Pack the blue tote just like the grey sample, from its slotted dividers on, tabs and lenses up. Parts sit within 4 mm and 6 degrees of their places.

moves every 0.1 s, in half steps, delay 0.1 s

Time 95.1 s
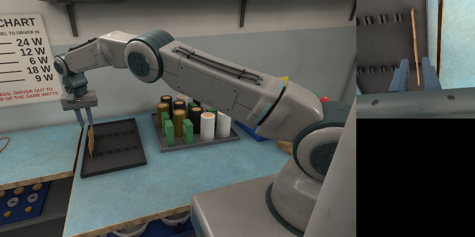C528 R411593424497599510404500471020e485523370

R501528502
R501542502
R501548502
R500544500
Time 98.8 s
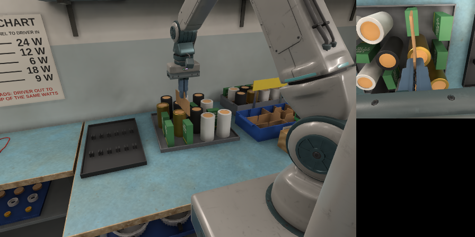C528 R505574440497600507404499471002e535471367

R607496518499498498500
R607498518
R606498516497500499500
R606496516
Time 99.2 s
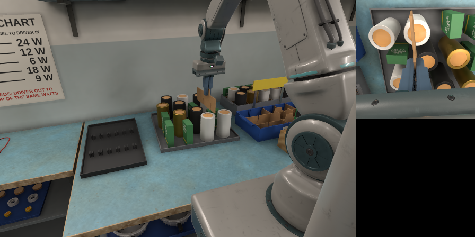C528 R531573444498600506405500470002e546469368

R607496518e529500512
R607498518
R607498518499500498500
R609498518
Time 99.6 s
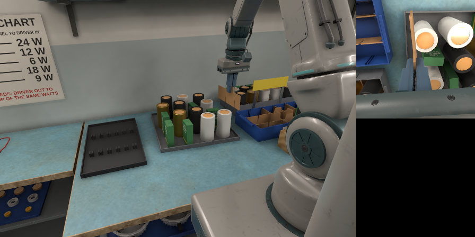C528 R551573448498600505405500470002e551469370

R606504516
R604512517498500501500
R595530516
R582554514
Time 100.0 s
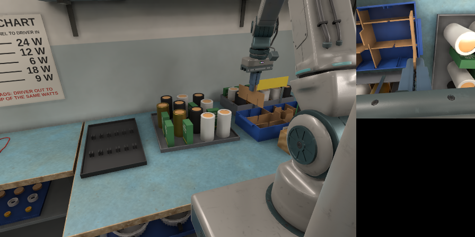C528 R574574451498600504405500470002e560471375

R557562509
R528552504
R508534499
hold
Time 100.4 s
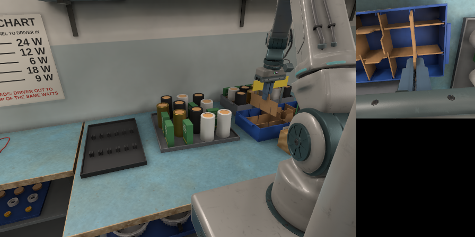C528 R587585454498600504405499470002e565477384

R500502500
hold
hold
R500508500
R498516501
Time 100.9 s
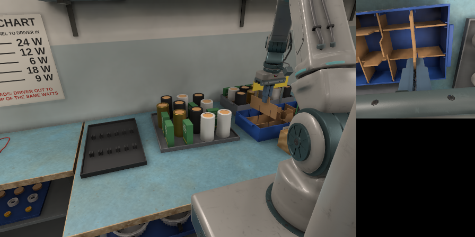C528 R587587454498600504405500470002e565477385

R498518501
R498516501502500499500
R500512500
R500510500
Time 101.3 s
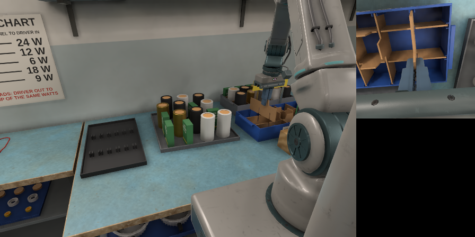C528 R587591454499600505405500470002e565479386

R499510503
R499508503
R499508503
R500510500
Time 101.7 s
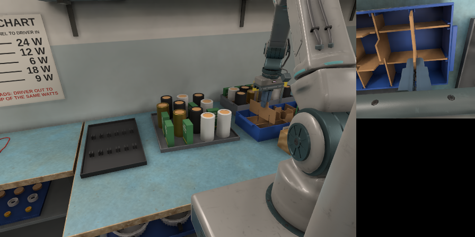C528 R587593454499600505405500470002e566479387

R500512500504500501500
R501510497507500502500
R501504496
R501500497
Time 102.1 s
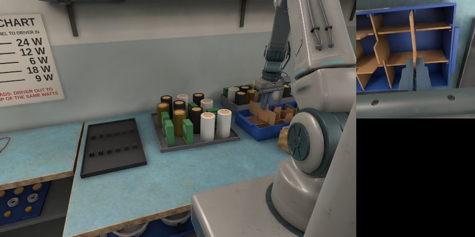C528 R587595454498600508405500470002e566480387

hold
hold
R501510497503500501500
R501524497504500501500
